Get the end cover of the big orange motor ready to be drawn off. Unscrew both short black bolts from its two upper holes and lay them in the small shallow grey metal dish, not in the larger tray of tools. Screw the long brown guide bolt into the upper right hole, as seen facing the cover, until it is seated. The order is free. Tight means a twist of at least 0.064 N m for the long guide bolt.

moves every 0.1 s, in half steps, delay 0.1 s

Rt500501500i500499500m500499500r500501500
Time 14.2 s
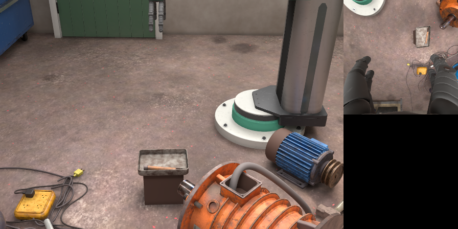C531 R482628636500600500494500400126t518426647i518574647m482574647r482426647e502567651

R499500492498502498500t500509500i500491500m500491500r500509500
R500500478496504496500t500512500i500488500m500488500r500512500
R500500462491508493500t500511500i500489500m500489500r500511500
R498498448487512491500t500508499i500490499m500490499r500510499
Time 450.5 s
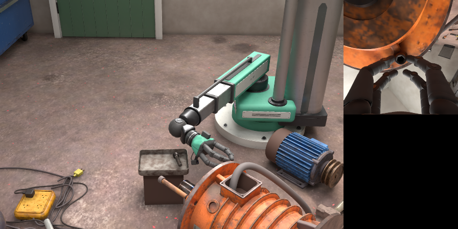C531 R542721534568513428567531568022t519481647i518519647m482511647r482486646e515713599

Rt500515495i500479492m500482491r500517492
Rt500522490i500469485m500472484r500526485
R500500500496498504500t500515494i500477490m500484492r500515492
R502504504475494529500t500515493i500476489m500485492r500515492
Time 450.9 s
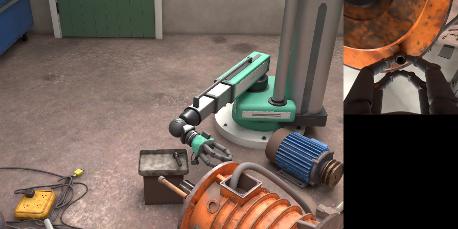C531 R542721534568513428567531568018t519483646i518517646m482504644r482493644e515713599

R507506509452490556500t500517492i500473487m500482490r500518490
R507508509441488567500t500520491i500470485m500479487r500521488
R507510509439486569500t499523489i500467482m500476485r500524485
R505512508441484569500t499523488i500465481m500475483r500526484
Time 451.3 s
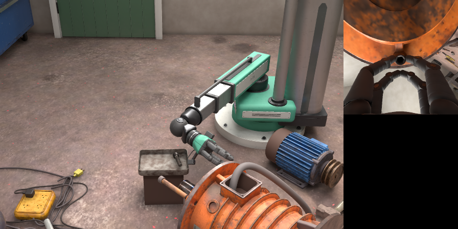C531 R544722535567515428545569556018t519483646i518517646m482504643r482493644e516713600

R503512506447484566500t499518492i500473487m500480488r500520489
R502510504466490542500t500506498i500490497m500493497r500507497
Rt500498501i500501500m500501500r500499500
Rt500497500i500502499m500502500r500498500
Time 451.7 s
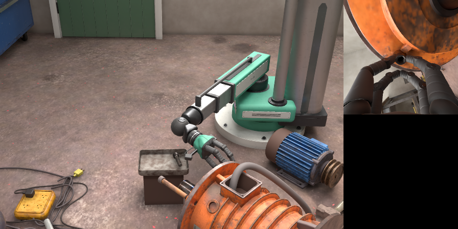C531 R544724536567518428503596528018t519484646i518518647m482504643r482493644e517713601

Rt500496500i500503499m500503500r500497500
Rt500496500i500504500m500504500r500496500
Rt500494501i500504500m500513502r500490501
Rt499493501i500502500m500513502r500490502
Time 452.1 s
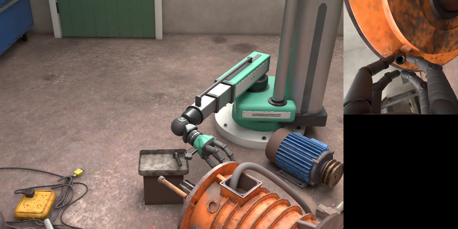C531 R544725536567519428502596527024t519480645i518521646m482507644r482490644e517713601

Rt499493501m500512502r500491502
Rt499493501
Rt499494502m500504501
Rt499494502r500498500
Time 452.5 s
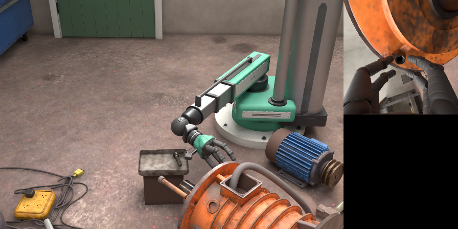C531 R544725536567519428502596527030t519477645i518523646m482520646r482480646e517713601

hold
Rt500494502
hold
hold
Rt500494502
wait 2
R500494496525506471500t500493502
R497488494548512440500
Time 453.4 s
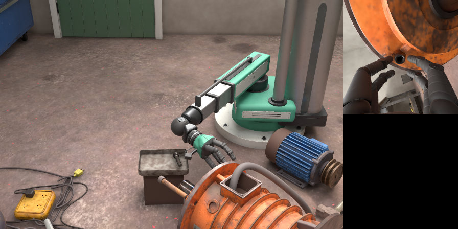C531 R544725536567519428502596527031t518476646i518523646m482522647r482478646e517713601

R495488492559514431500
R495490491561514431500t501497501
R495492489561514431500
R494494487557512437500t501506499i500496500m500496500r500503500
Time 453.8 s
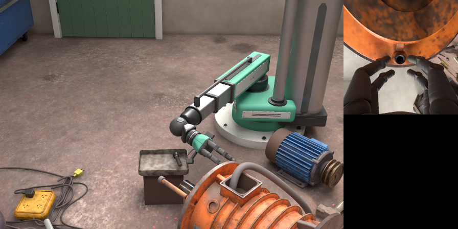C531 R543722535568515428547566558036t518470648i518523646m482522647r482478646e516713600

R497496490534508462500t500509499i500495500m500495500r500504500
R500498496513502487500m500495500
Rt500507499i500495500m500495500r500503501
Rt500507499i500499500m500495500r500504500
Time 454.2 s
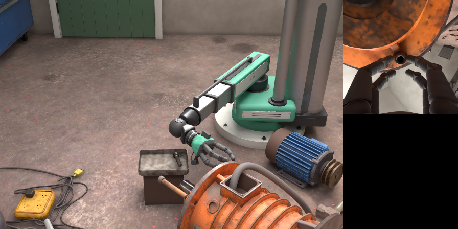C531 R542721534568513428566531568025t519478647i518519647m482518647r482481646e515713599

Ri500500499m500495500
Rt500501500m500495500r500505500
hold
Rt500499500r500504500
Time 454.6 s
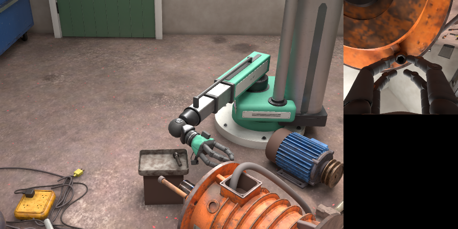C531 R542721534568513428566531568022t519482647i518520646m482513647r482484646e515713598

Rt500501500i500501500r500502500
Rt500511496i500487496m500487494r500512495
Rt500520491i500474489m500475486r500524487
R500502502496500504500t500522490i500470486m500473484r500527485
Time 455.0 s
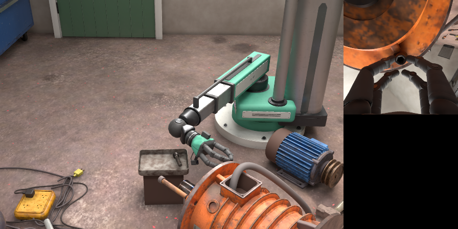C531 R542721533568513428566531568019t519483647i518518646m482505644r482492645e515713598

R505504506475496529500t500515494i500480492m500486493r500514493
R507506509452490556500t500516493i500479491m500485492r500515492
R507508509441486567500t499518492i500476489m500482490r500518490
R507508509439484569500t499521490i500473487m500479487r500521488
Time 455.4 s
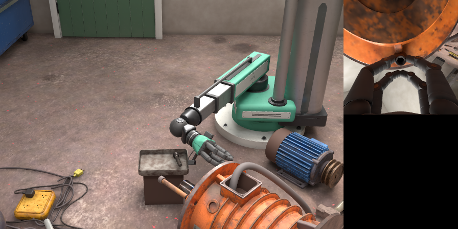C531 R543722534567515428550563560017t520484646i518516645m482504643r482493644e516713599

R507508511441484569500t499523489i500471485m500476485r500524486
R507510511445484565500t499518492i500476489m500480488r500520489
R507506509466490542500t499506498i500492497m500493497r500507497
R507504507488496515500t499498500i500501500m500501500r500499500
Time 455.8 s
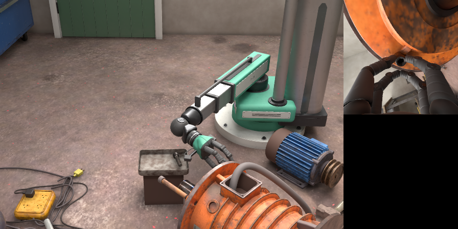C531 R543724535567518428505595529016t520485646i518516646m482503643r482493644e517713600

Rt499497500i500502500m500502500r500498500
Rt499497500i500503500m500503500r500497500
Rt500497500i500504500m500504500r500496500
R502500500t499495500i500505500m500513501r500491501
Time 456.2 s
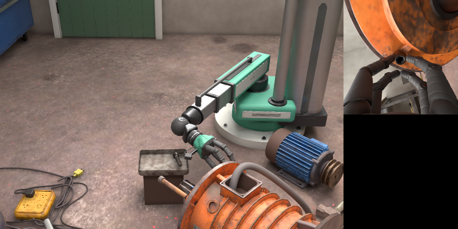C531 R544725536567519428502596527023t520480646i518519646m482506644r482490644e517713601

Rt499495500i500503500m500514502r500490502
Rt499494501i500501500m500512502r500491502
Rm500507502
R500500498504500496500t499495502r500497501
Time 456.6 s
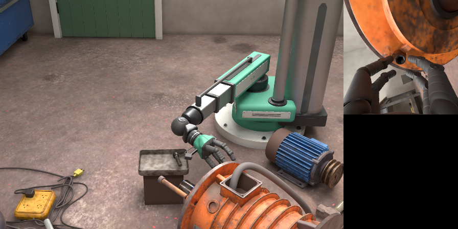C531 R544725536567519428502596527029t519477646i518523646m482519646r482480646e517713601

R500494498525506471500i500500501
R498490496546512445500
R495488492557514433500
R493490491561514431500
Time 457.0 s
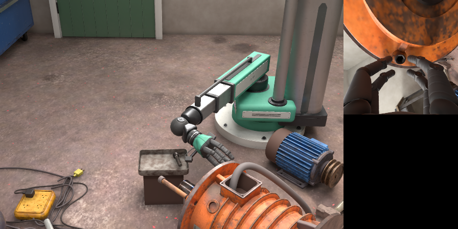C531 R544723536567516428530583547033t518474647i518523647m482521647r482479647e517713601

R495492489561514431500
R495492489555512437500t500505500i500495500m500496500r500504500
R497496494534508462500t501506499i500494499m500495500r500505500
R500500498513502487500t501507499
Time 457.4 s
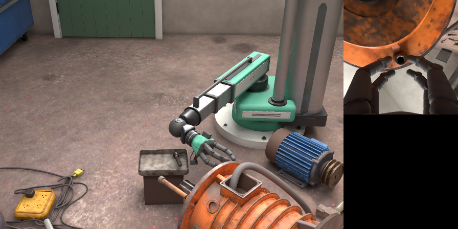C531 R542721534568513428565535567030t518475647i518521647m482520647r482480647e515713599

Rt501507500i500494500m500495500r500505500
Rt500505500i500500501m500495500r500505500
Rt500505500i500501500m500495500r500505500
Rt500500499i500500499m500495500r500505500
